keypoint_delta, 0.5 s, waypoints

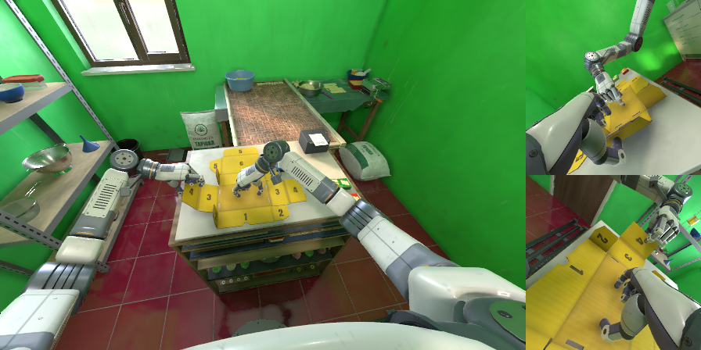R -56 550 429, 0 100 1, -99 0 -13, 43, tips 16 7 118, 15 87 119, 6 44 74, -10 40 66, -21 39 60. L -244 494 408, 42 91 6, -90 42 -12, 29, tips 16 -17 107, 16 -77 108, 6 -44 74, -10 -40 67, -21 -39 60. Base. Head -9 46. Camera 573, 0 72 70, 100 0 0

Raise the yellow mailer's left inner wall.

R501518502486500496516500498t496502500i502495501m500500500r500500500l500500500 L582450515507496499499499499t500499500i499500500m500500499r500500500l500500500 B500500500 E501500
